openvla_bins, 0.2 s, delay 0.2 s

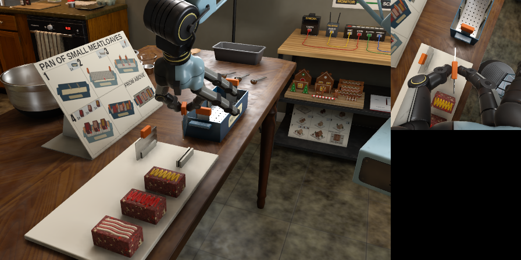R -27 -64 943, 7 54 84, 100 1 -9, 8, tips 0 -20 177, 30 126 155, 0 11 177, -30 126 155. Camera 562, 0 -89 -46

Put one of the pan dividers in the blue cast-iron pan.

136 115 146 126 102 113 0 128 128 128 128 128 128 128 128 128 128 128 128
